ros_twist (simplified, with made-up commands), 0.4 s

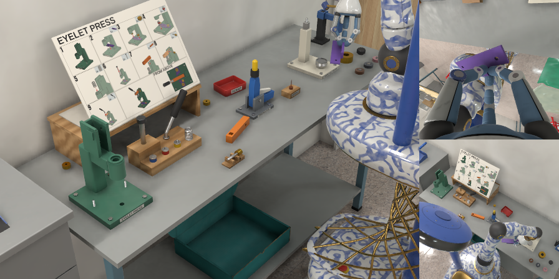R 308 -121 194, -16 35 -92, -52 -83 -22, 3, tips 0 -11 146, 6 3 145, -9 5 146. Base. Camera -583 1505 1033, 57 -60 -56, -74 -67 -2

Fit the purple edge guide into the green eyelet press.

twist: {linear: {x: 0.000, y: 0.000, z: 0.000}, angular: {x: 0.00, y: 0.00, z: 0.00}}
gripper: {position: 0.000}
thumb: {thumb_x: 0.000, thumb_y: 0.000, thumb_z: 0.000}
index: {index_x: 0.000, index_y: 0.000, index_z: 0.000}
middle: {middle_x: 0.000, middle_y: -0.003, middle_z: 0.000}
cmd_vel: {linear: {x: 0.000, y: 0.056}, angular: {z: 0.000}}
